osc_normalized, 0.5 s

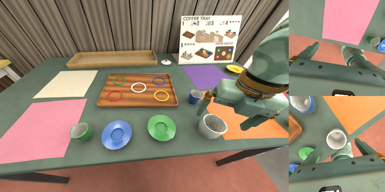R 398 -257 93, -1 -1 -100, -50 -87 1, 110. L 397 398 182, 0 0 -100, 0 -100 0, 110. Base. Head -6 46. Camera 266 -8 352, 69 -7 -72, -10 -100 0

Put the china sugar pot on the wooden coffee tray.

[0.016, -0.007, -0.190, 0.006, 0.002, -0.007, -0.75, 0.000, 0.000, 0.000, 0.000, 0.000, 0.000, -1.00, 0.000, 0.000, 0.000, 0.000, 0.000]
